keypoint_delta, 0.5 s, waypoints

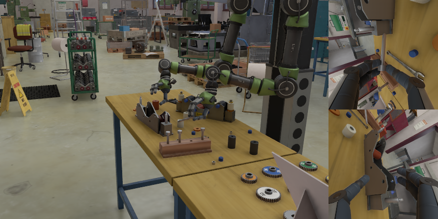R -37 481 1729, -33 35 -88, -50 -85 -16, 61, tips 0 -39 145, 12 38 147, -12 38 147. L 137 497 1455, -62 54 -56, 57 81 14, 9, tips 0 13 145, 12 -13 146, -12 -14 146. Base. Camera 595, 0 30 95, 100 0 0

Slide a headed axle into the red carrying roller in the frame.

R539535575447445482412477575t500500500i500500500m500500500 L476505602508508502535525485t500488496i500510496m500510496 B500500500
